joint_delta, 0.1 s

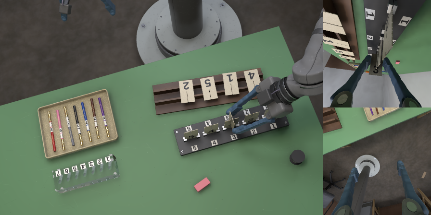R joints 88 25 -89 102 124 -110 84, 491 -50 176, 0 0 -100, 48 -88 0, 124. L joints 29 62 -32 76 124 -68 136, 597 442 62, 45 -54 -71, 77 64 1, 39. Camera 970 520 1195, -27 -23 -93, -41 90 -11

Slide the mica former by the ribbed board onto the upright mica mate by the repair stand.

L497494500493498503492489
